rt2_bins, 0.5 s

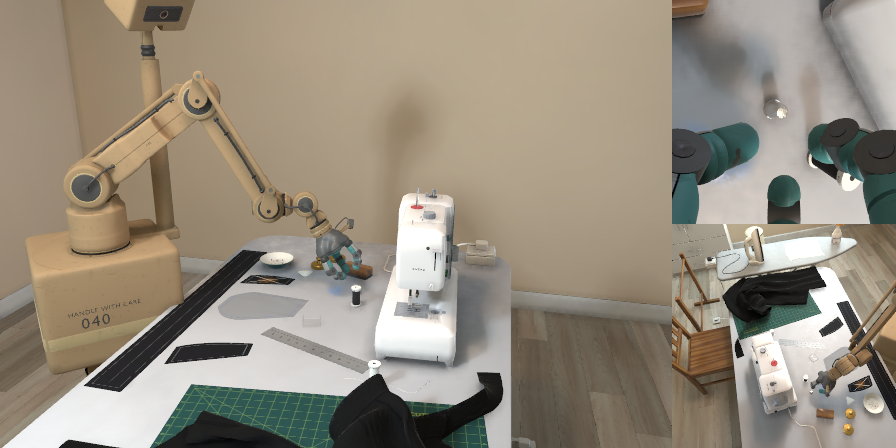R 335 600 76, 37 40 -84, 92 -31 25, 36, tips 0 -28 119, 24 14 119, -24 14 119. Camera 1688 -200 732, -83 47 -32, 49 87 -1

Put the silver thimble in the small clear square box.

0 130 132 124 125 127 132 186 128 128 128 128 128 128 128 128 128
